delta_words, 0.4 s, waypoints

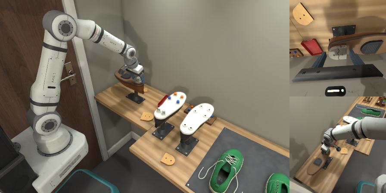R -47 600 976, 22 94 26, -76 0 65, 76. Camera 778, -1 60 80, 100 1 0

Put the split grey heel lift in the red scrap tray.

R up 1 close 25
